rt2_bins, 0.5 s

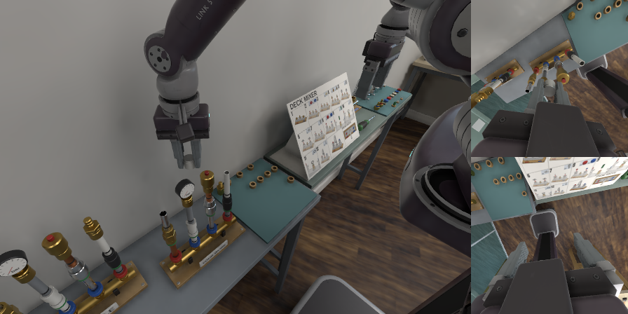R 327 -125 383, 0 0 -100, 0 -100 0, 94. L 473 382 329, 1 -1 -100, -65 -76 0, 24. Base. Camera 124 585 677, 54 -53 -65, -69 -72 1

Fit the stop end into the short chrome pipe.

0 128 129 128 128 128 128 0 114 193 103 128 129 99 255 128 128 128
